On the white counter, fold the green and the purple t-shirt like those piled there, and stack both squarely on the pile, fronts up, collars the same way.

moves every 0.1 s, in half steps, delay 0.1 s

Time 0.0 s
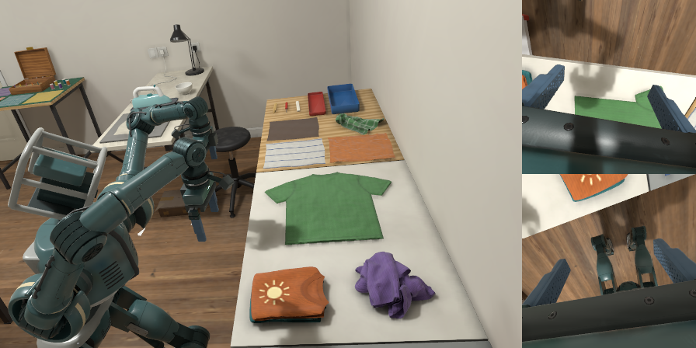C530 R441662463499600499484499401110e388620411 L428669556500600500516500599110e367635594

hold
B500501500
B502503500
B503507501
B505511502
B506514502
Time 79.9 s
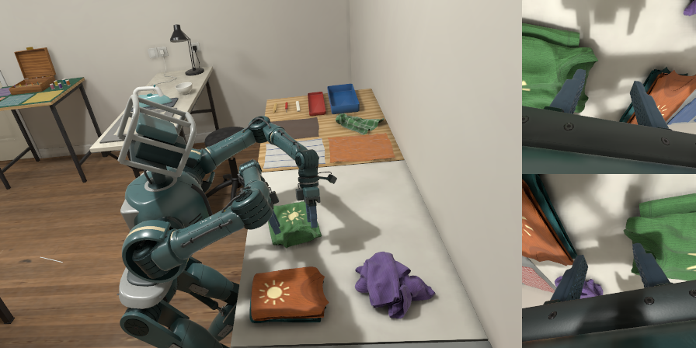C530 R481716518529589466495537593061e470652463 L510717522497593462511463408060e473664608

R502500518 L502500518 B500491500
R502500516 L500500515 B500492500
R500500515 L500500515 B500493500
R502500512 L501500513 B500494500
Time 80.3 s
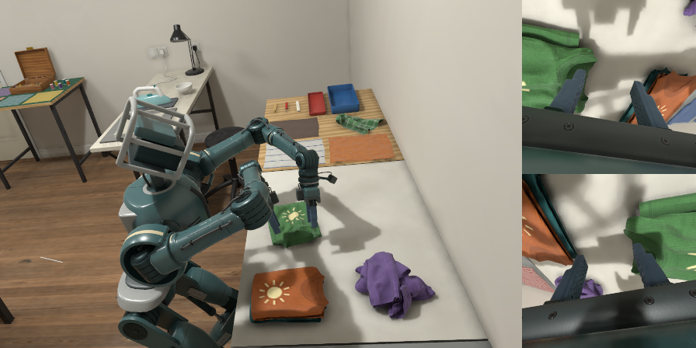C530 R481716518529589466495537593061e470652463 L510717522497593462511463408060e472665607

R502500512 L500500511 B500495500
R501500509 L501500509 B500495500
R500500506 L501500509 B500496500
R500500504 B500497500
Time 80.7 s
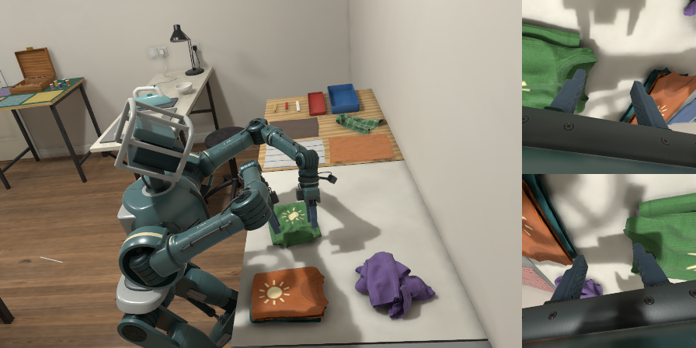C530 R481716518529589466495537593061e470652463 L510717522497593462511463408060e471665606

R500500504 L500500504
hold
hold
hold
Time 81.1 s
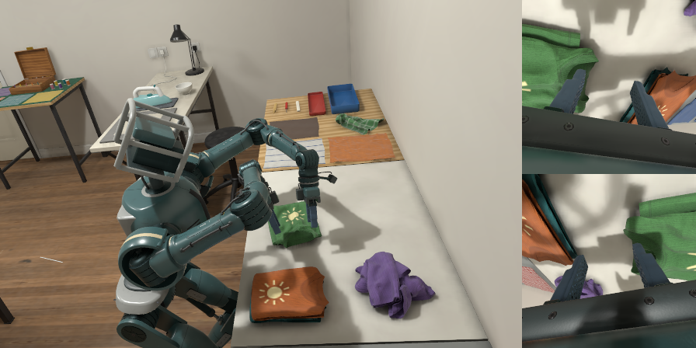C530 R481716518529589466495537593061e470653463 L510717522497593462511463408060e471665606

R499500502 L499500502
R498504510508500501500 L498504510508500501500
R498508521516498502503 L499508519516500502503
R497510529523496503500 L498512527522502504500
R496512537526496504500 L497512533526502506500
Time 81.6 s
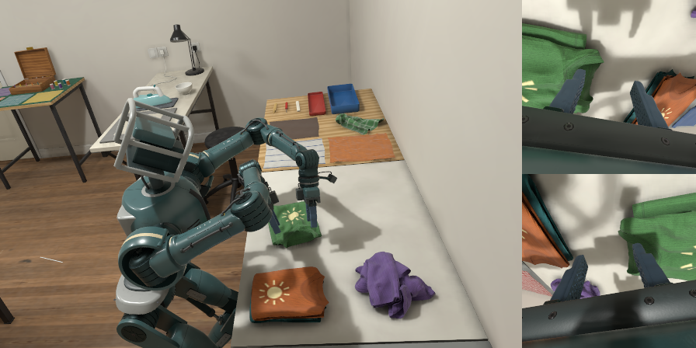C530 R480718521528592473494530595064e471654461 L509718525496595469512470405063e471664605

R494516543531496504500 L497514540530502506500
R494518543531496504500 L497516540532502506500
R494518541529496503500 L496520537530502506500
R497520535527496502503 L495520535526500504503e506486481
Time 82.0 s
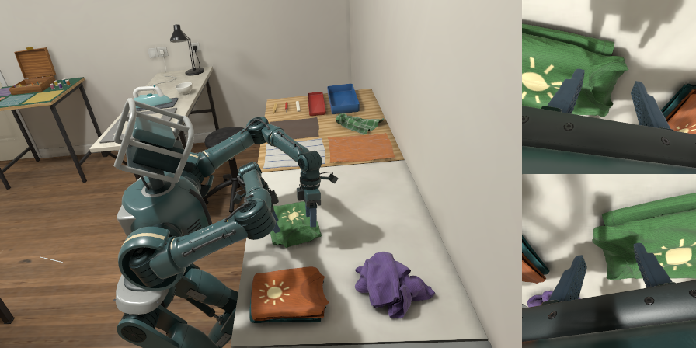C530 R479721530526596494491509599064e472659458 L509721533491599491511492401063e473662601

R498520527521496502500 L496520526520500504500
R498520516514498501500 L500520517514500503500
R498526510 L499526508
R501530503 L499528502
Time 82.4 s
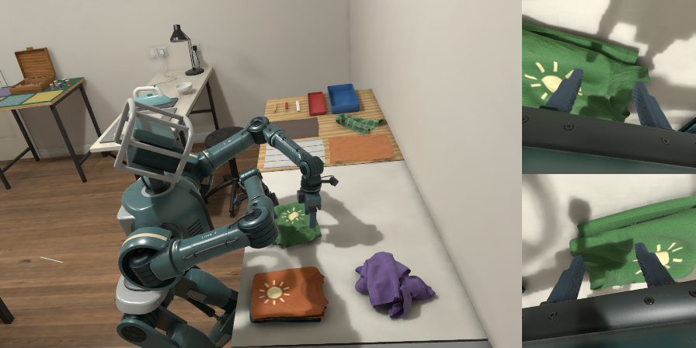C530 R479725535525596508489495599067e474664456 L508725538489599504511505401066e474661598

R500534500 L500530500
R500534500 L500532500
R500530500 L500530500
R500522500 L500522500
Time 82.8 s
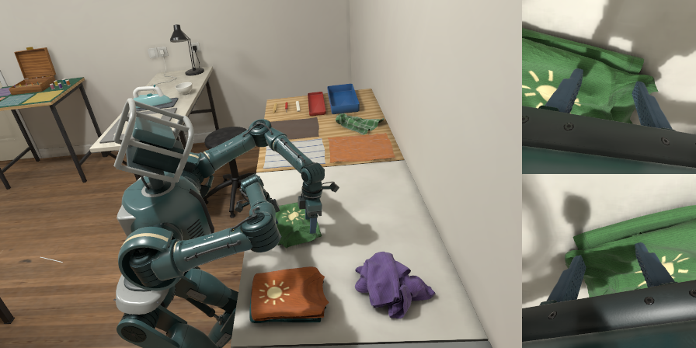C530 R479732535525596508489495599067e474667457 L508732538489599504511505401066e474665598

R498514499 L500512500
hold
hold
hold
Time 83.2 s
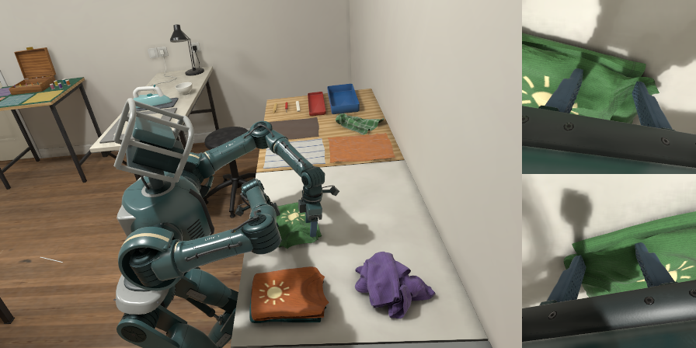C530 R478735535525596508489495599067e475668457 L508734538489599504511505401066e475665598

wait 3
R502504501 L500504500
R502508501 L500508500
R500510500 L500510500
R500508500 L500510500
R500506500
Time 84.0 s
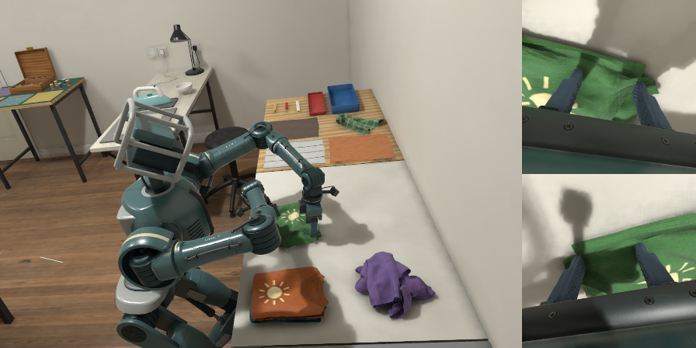C530 R479736535526596508489495599066e475668457 L508735538489599503511505401066e475666598

hold
L499508502502500501500
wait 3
R500506500500500500494 L500508500500500500494
hold
L499508502
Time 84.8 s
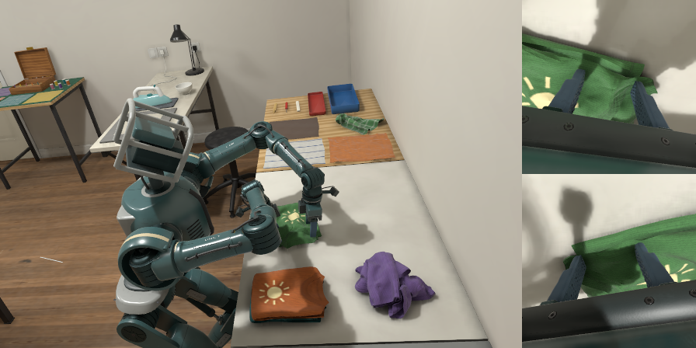C530 R479736535526596508489495599061e475668457 L508735538490599503511505401060e475666598

R502504501501500503500
R502504501501500503496 L499508504502500501495
hold
R499504502
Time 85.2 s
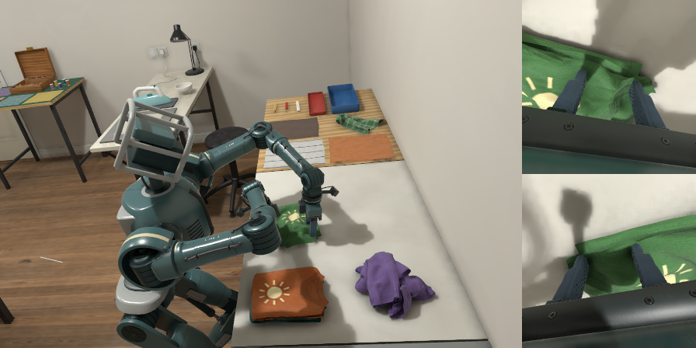C530 R479736535525596508489495599057e475669457 L508735538490599504511505401056e475666599

R499506502500500500495 L500508504501500503496
R499506504
L499508504
hold
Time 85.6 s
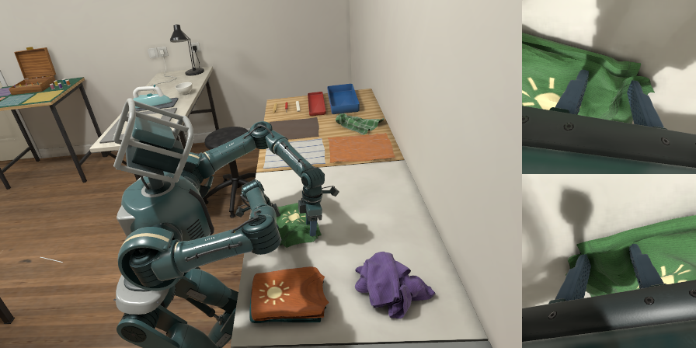C530 R479736535526596508489495599052e475669458 L508735538489599504511505401052e475666599

R501504503499500502495 L499508504500500500494
hold
R501506503502500501495 L500508504502500501496
R499506502
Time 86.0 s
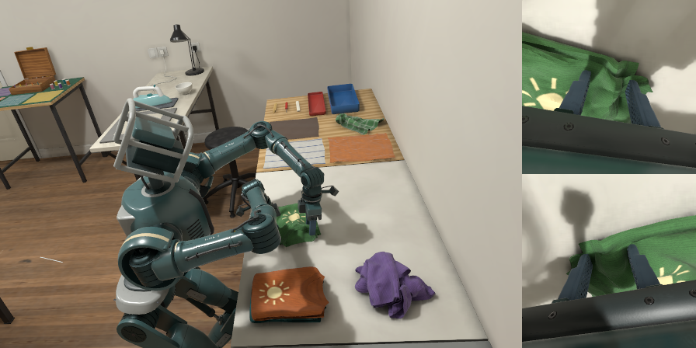C530 R479736536525596508489495599043e475669458 L508735539490599504511505401044e474666599

R499504502500500500496 L499508504502500501494
R499506504
R500506504499500502494 L500508504499500502495
L500508504
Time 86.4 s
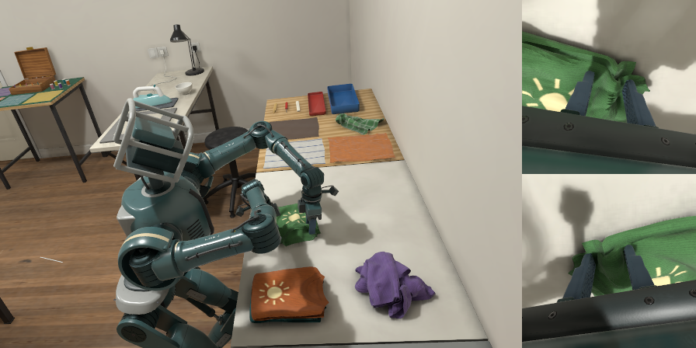C530 R479736536526596508489495599034e475669459 L508735539489599504511505401035e474666599

hold
R499506502 L499508504
R499506502500500500496 L499508504502500501494
Le499492497
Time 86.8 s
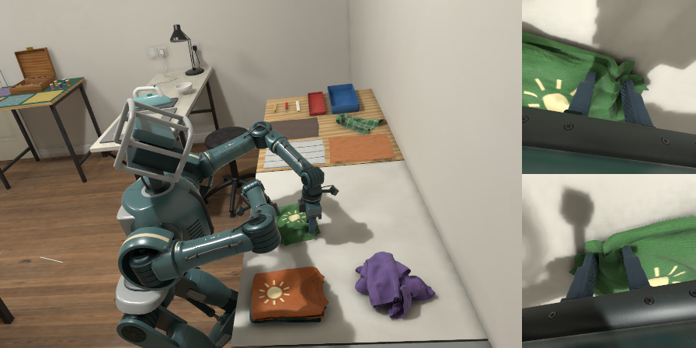C530 R479736536525596508489495599031e475669459 L508735540489599504511505401030e474666600

R499504502
hold
hold
R499506502500498500495 L499510502500500500495
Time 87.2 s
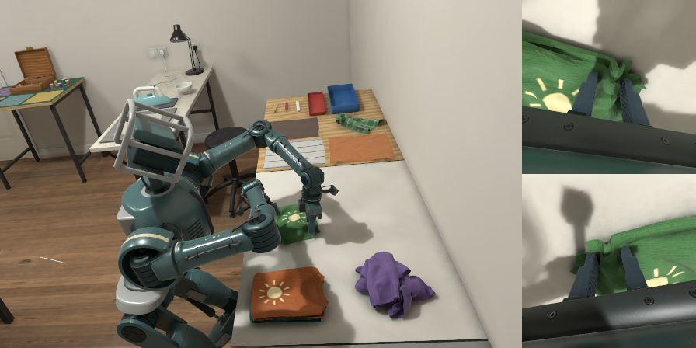C530 R479736537526596508489495599031e475669459 L508735540489599504511505401030e474665599

hold
hold
R500506500501500503494 L501510503502500501493
hold
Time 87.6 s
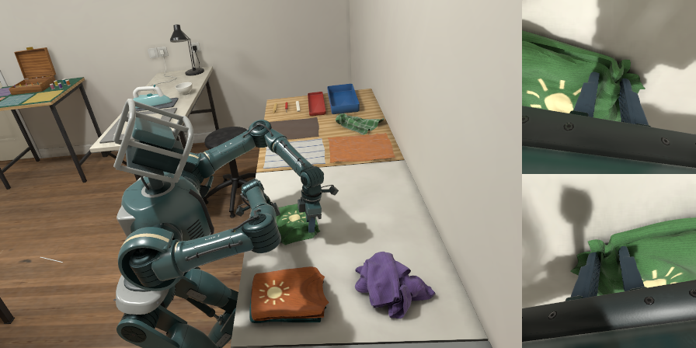C530 R479736537526596508488495599021e475669459 L508735540490599504511505401022e474665599

L499510502499502502490
R499504502 L499510504499502502490
R499504502500500500490 L499510502500500500492
R499506502500500500490 L499510502502500501492
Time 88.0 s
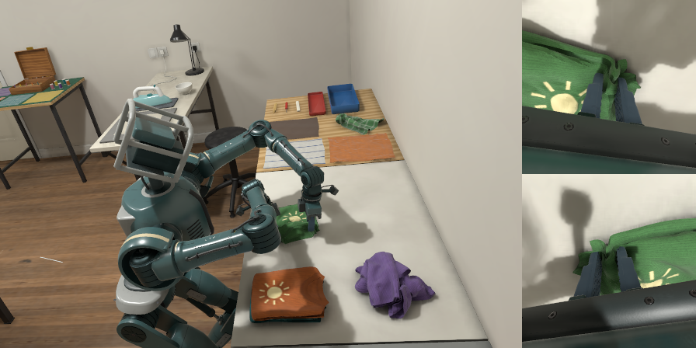C530 R479736537526596508488494599014e475669459 L508735540489599504510505401015e474665600

R500506500499500502493 L499510502502500501493
R500506500499500502493 L499510502500500500493
R498506499499500502495 L500510500500500500493
R498506499500500500495
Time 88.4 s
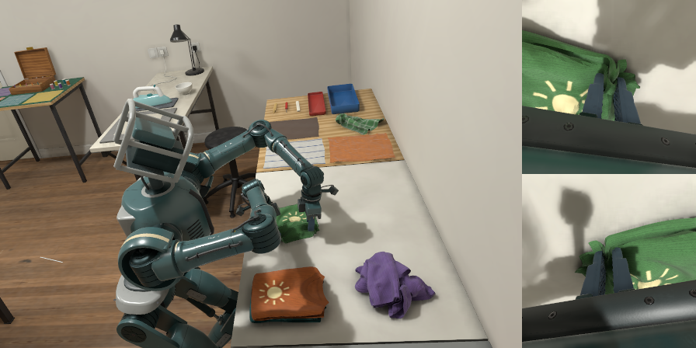C530 R479736537525596508489495599011e475669459 L508735540490599504510505401014e474665600

R500504500500500500495
hold
hold
hold
R498506499
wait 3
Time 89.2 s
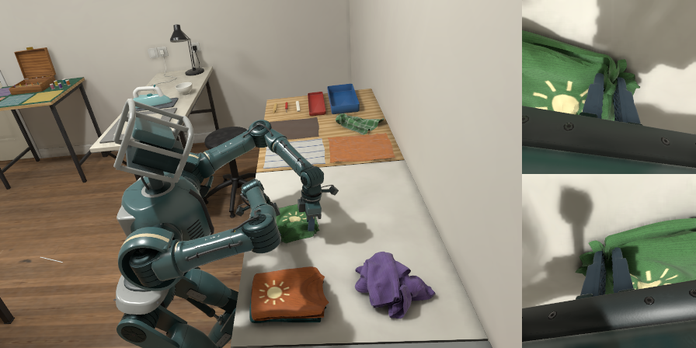C530 R479736537526596508489494599011e475669459 L508735540490599504510505401014e474665599

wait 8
R499494504 L500498504
R499482508 L499486508
R497472512 L498474510
R499462514 L499464513
R499456514 L499458514
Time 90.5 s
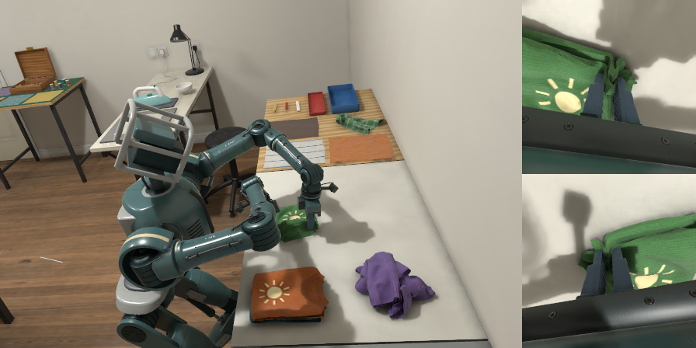C530 R478732539525596508489495599010e474666461 L508731542489599504510505401014e472663601

R499454514 L497454514
R497454512 L497454512
R496456509 L499456513
R497456507500498500500 L499454514500498500500e488476508
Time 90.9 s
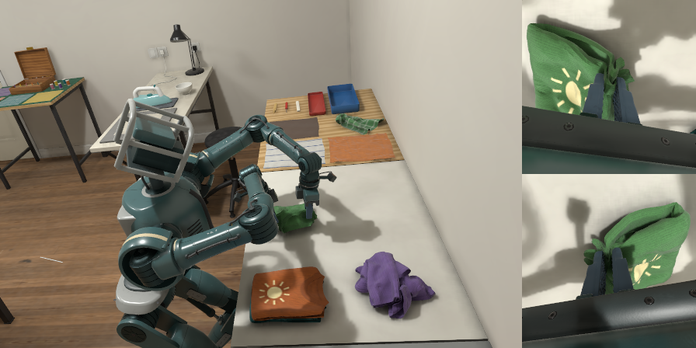C530 R478722541525596508489495599010e473662463 L507721544489599504510505401014e470660604

R496454505500496500500 L497452514500494500500e486472507
R497452503500492500500 L495452513500492500500
R497450501500490500500 L494452515499490502500
R497450501500488500500 L494450515500488500500
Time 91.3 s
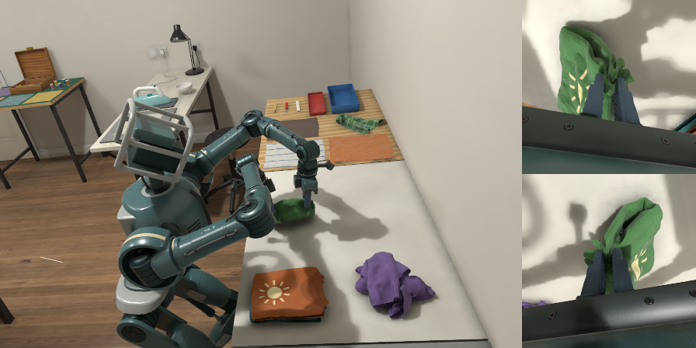C530 R477712542525596509485495599010e472657463 L507711547489599503514505401014e467655606

R496450500500486500500 L492450514502486501500
R495456502500486500500 L493454512502486501500
R497460503500486500500 L496458511500486500500
R497466501500490500500 L496468509500490500500
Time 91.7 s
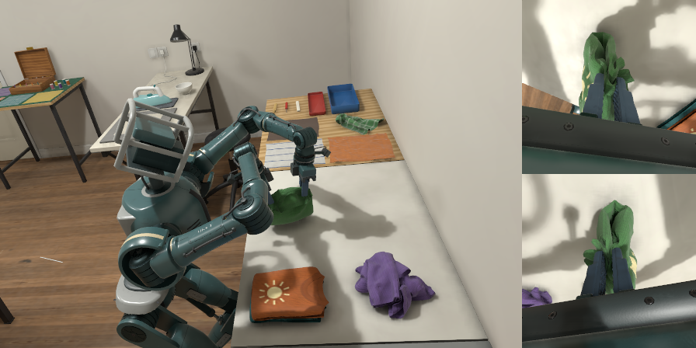C530 R477702543524596511475495597010e470654462 L505701550489599503524505403014e465652608

R497474501500492500500 L497476507500492500500e490484503
L499486504
R498496499
R500500500
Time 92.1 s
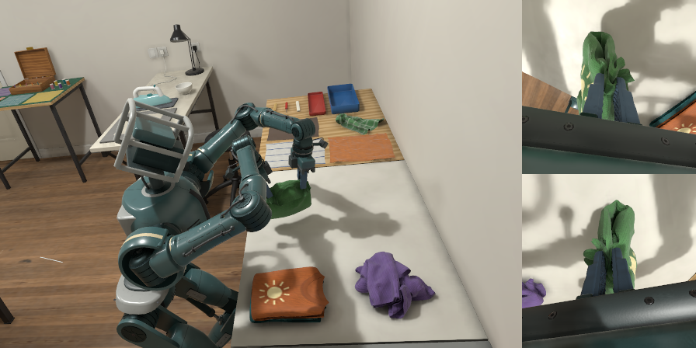C530 R476697543524596512471495596010e470652462 L505696552489599502528505404014e463649608

R500500500
hold
L500500500500498500500
hold
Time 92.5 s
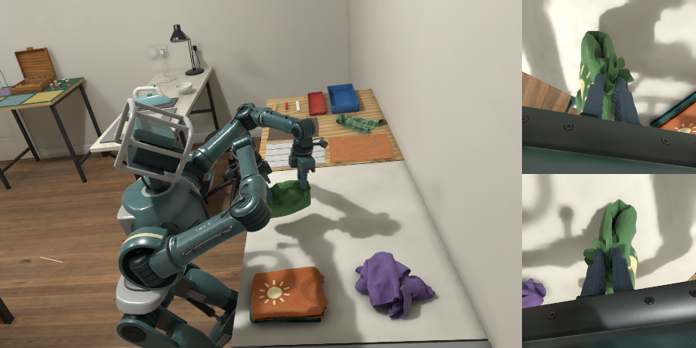C530 R476697543524596512471495596010e470652462 L505696552489599502528505404014e463649608

hold
hold
hold
hold
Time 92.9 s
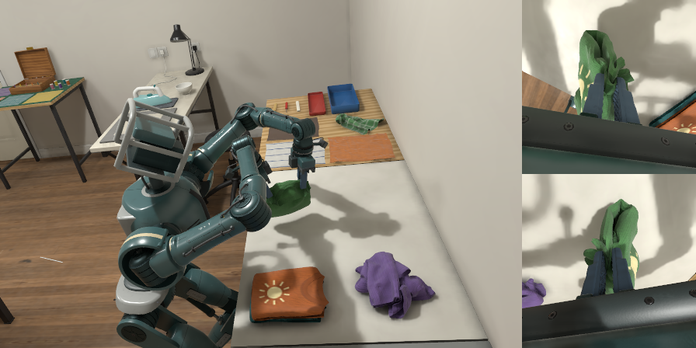C530 R476697543524596512471495596010e470652462 L505696552489599502529505404014e463649608

hold
hold
hold
hold
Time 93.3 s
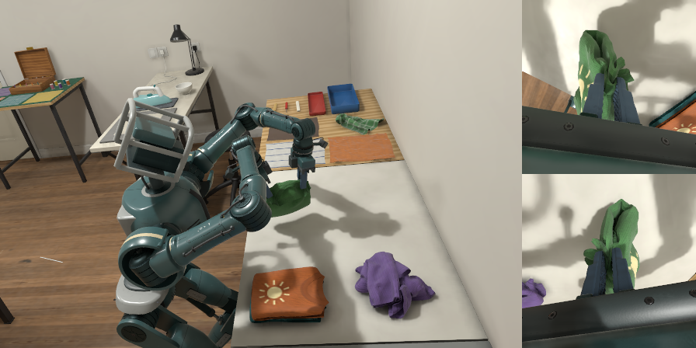C530 R476697543524596512471495596010e470652462 L505696552489599502529505404014e463649608

hold
hold
hold
hold
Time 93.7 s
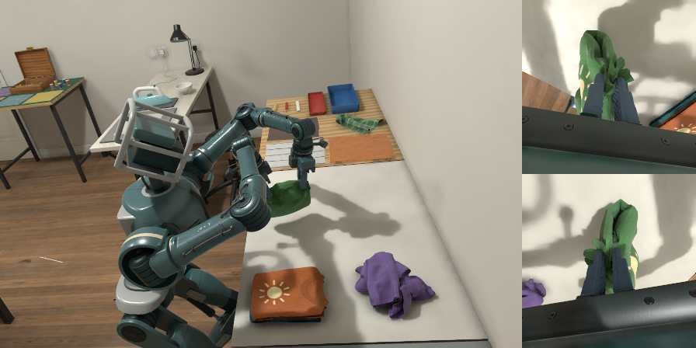C530 R476697543524596512471495596010e470652462 L505696552489599502529505404014e463649608

hold
hold
hold
hold
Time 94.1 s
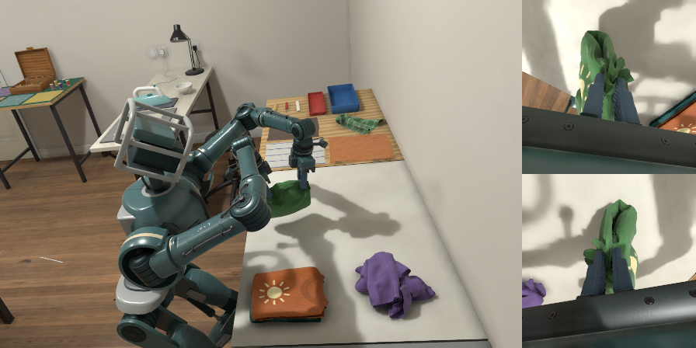C530 R476697543524596512471495596010e470652462 L505696552489599502529505404014e463649608

R497494486500492500500 L493496491500494500500
R493488469500486500500 L486490481500486500500
R490484455500480500500 L481482473500480500500
R488482450499478502500 L478480470500478500500
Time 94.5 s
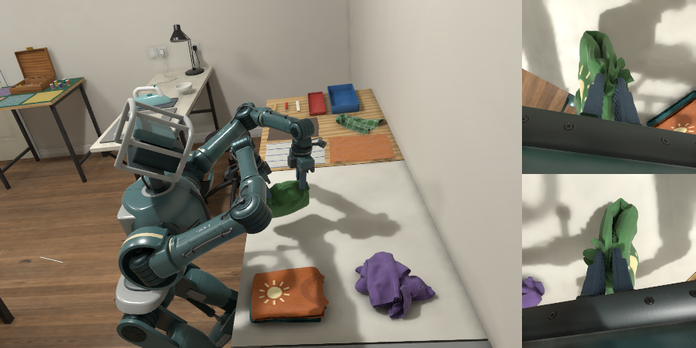C530 R475696539523596514465495593010e470652455 L503695549489599501535505406014e463648607

R486478443499474502500 L475478466500474500500
R484476438500472500500 L472478461499472502500
R484480433500472500500 L471478458499470502500
R484484431500472500500 L469482458499470502500e495474481
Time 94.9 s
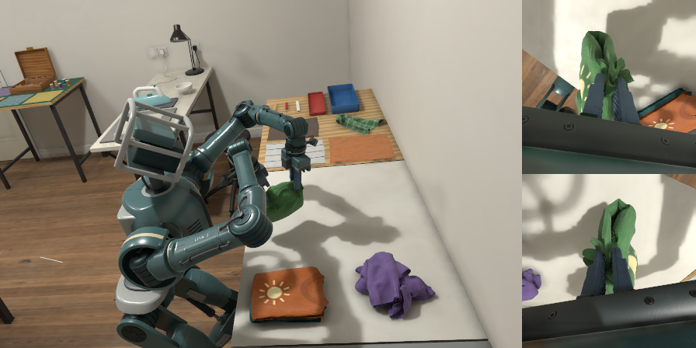C530 R472691526520596518448495585010e470653441 L497691542489599499551505414014e463645604

R486486432500472500500 L470486456500472500500
R485490434498472499500 L470490456500472500500
R488496433498472499500 L469494453500472500500
R489500431497472501500 L468498451499472502500
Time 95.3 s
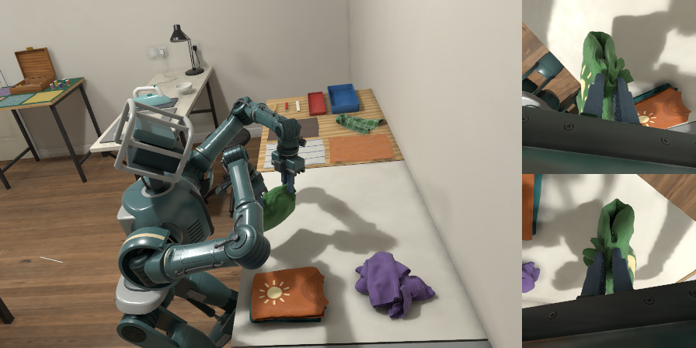C530 R469689512516596522431495573010e467657427 L491688532489599497568505427014e462640600

R488502428497472501500 L466500444499472502500
R487502424497472501500 L464502438500472500500e500474461
R487502419497472501500 L462502433502470501500e499470454
R488502418498470499500 L461502431502468501500e498472450
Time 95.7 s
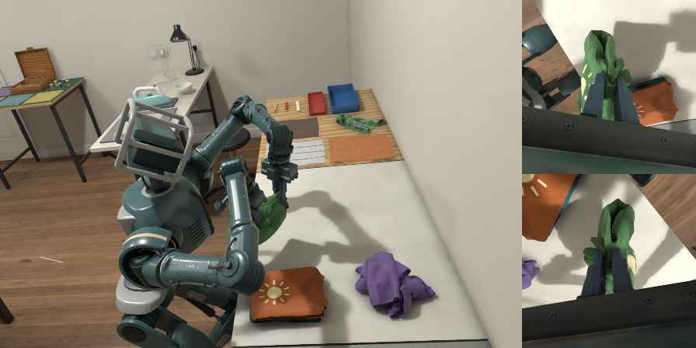C530 R466689496511597523418495557010e461664412 L483688520490599495581505442014e463635592

R488504418498470499500 L462504429500470500500e499476448
R488504416498470499500 L460504428498470499500e495474447
R487504415497470501500 L460502428498470499500e494476444
R488504418499470502500 L460502428500470500500e494478439
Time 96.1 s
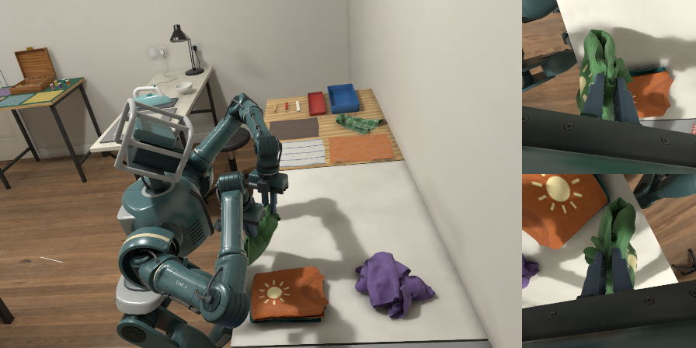C530 R464690479506597524408496539010e450671397 L475689505492599493592505461013e462630580

R488504422499472502500 L462504429499472502500e490480438
R489504425500472500500 L463504431499472502500e488480439
R490504429500474500500 L468502435498474499500e486482443
R492504434500476500500 L468502440498476499500e487486447
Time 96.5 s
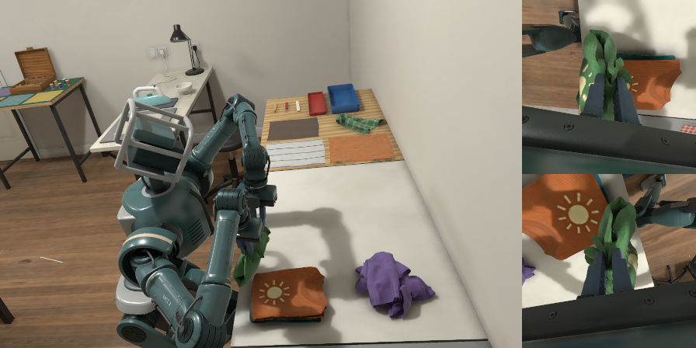C530 R461690462500597525402495519010e437676386 L467690490493599492598506480013e459625567

R492504443500480500500 L471502448498480499500e487490452
R492502450500482500500 L475502454499482502500e487492458
R494500457500484500500 L481502462499484502500e488494465
R496502466500488500500 L486502471500488500500e497502475
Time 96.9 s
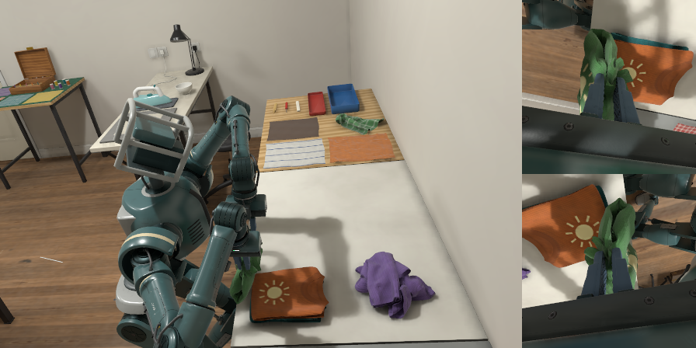C530 R459691450496597526400495505010e427678381 L461690479494599490600506494013e457624558

R498502482 L491500484e503504488
R500500496500498500500 L498500495500496500500
R500498500500498500500
hold
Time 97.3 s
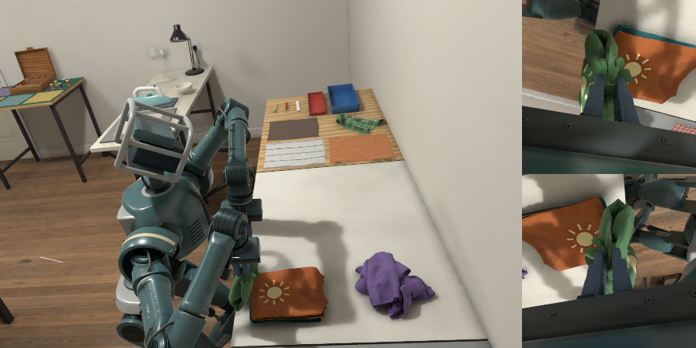C530 R459691447495596526400495501010e425679381 L459690476495599490600505499013e457624556

R500500500
hold
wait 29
R506506502 L506506502
R514512503 L514512503
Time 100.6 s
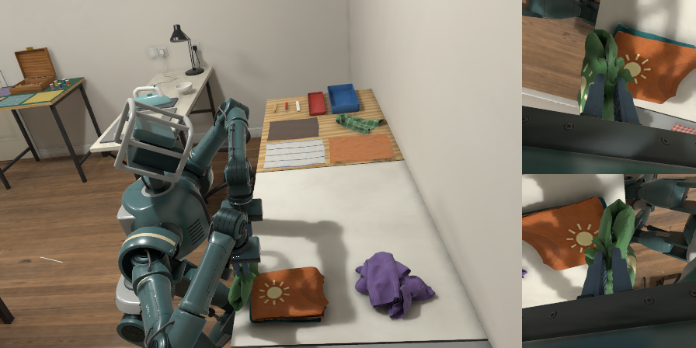C530 R459692447495596526400495501010e425679381 L459691477495599490600505499013e457624556

R520520504 L521520506
R524522505 L524522505
R526522506 L524522505
R526522504 L526522504
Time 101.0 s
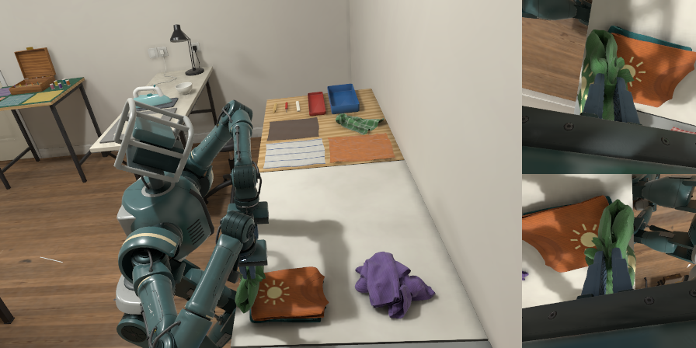C530 R464696448495596526400495500010e428681382 L464695478494599490600505499013e460627557

R528520500 L529522503
R530518501 L530518501
R530518499 L530516499e509510495
R533516498 L531516497e507510494
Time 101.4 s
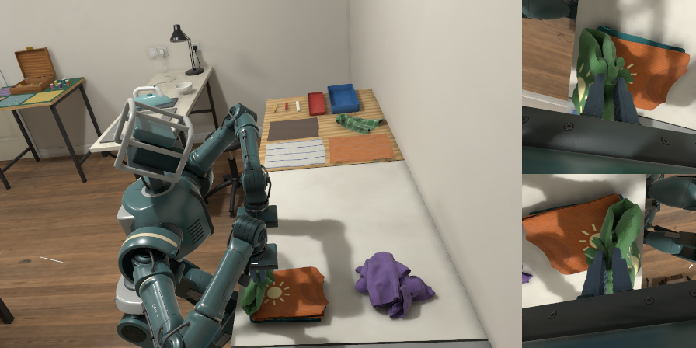C530 R470700448495596526400495501010e430683383 L470699478494599490600506499013e463630556

R532516500 L531518497e510514496
R532520500 L534520501e512516496
R530524499 L532524500
R531526497 L532528500
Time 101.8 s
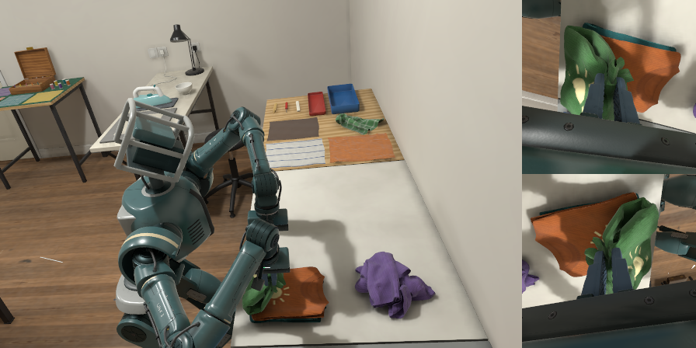C530 R477704448495596526400495501010e433685384 L477704478494599490600506499013e465634555

R533530498 L532530500
R530534499 L530532499
R528534500 L529534498
R524532499e507508505 L524534499499500497500
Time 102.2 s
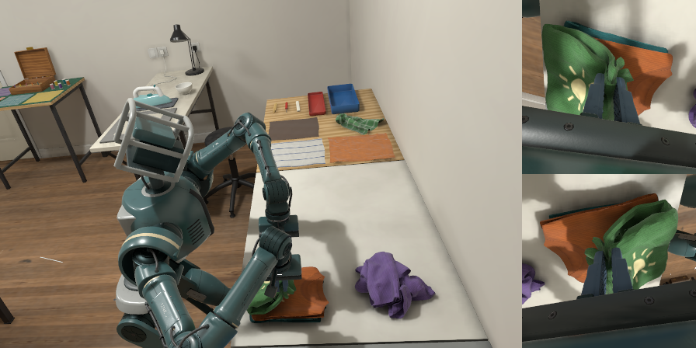C530 R483711448495596526400495500010e436687386 L484710477494599490600506499013e469639554

R522532500e502502501 L519534501
R517532500e500504500 L517532500
R515532500e503510503 L515532500
R513532499 L515532500
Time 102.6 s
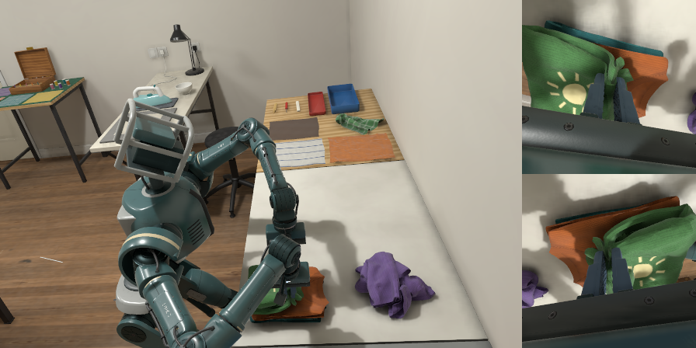C530 R487718447495596526400495500010e436689386 L488717477495599489600505498013e471643553

R513530501 L513530501e506512491
R511528500 L510528502
R509522499 L508522501
R506518500 L506520500
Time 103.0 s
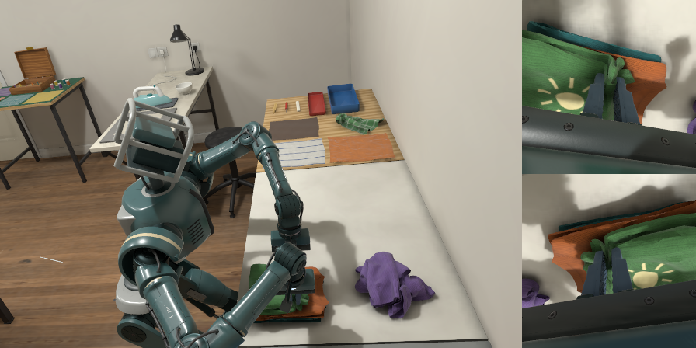C530 R489724447495596526400495501010e436691387 L490723477495599489600505498013e472645552

R502512501
hold
R501504498
L498508499502500501500
hold
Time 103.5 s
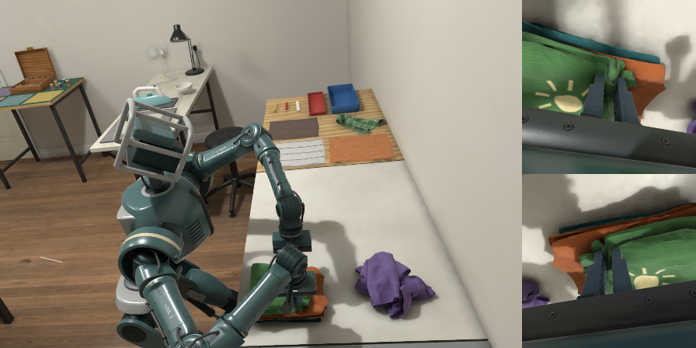C530 R490725448495596526400495500010e436691387 L490724477495599489600505499014e473646552

hold
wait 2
R500502500 L499504502
R500500500500500500510 L499502502502500501505
R503502499
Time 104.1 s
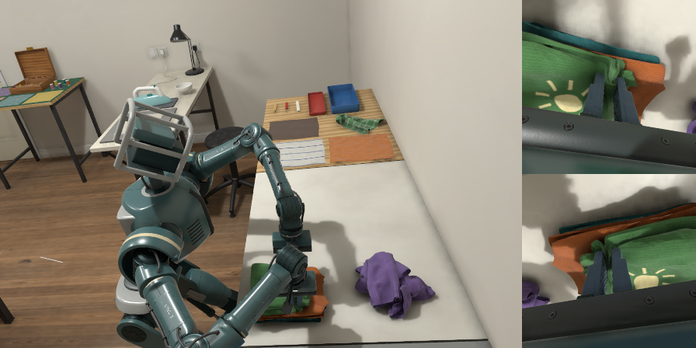C530 R490725448495596526400495500014e436691387 L490723477495599490600505498014e472646552

R503502499499500502507 L501504498499500502510
R504500500 L503504499499500502506
R506500500499500502510 L506502500501500503507
R509500499499500502500 L506500500501500503500
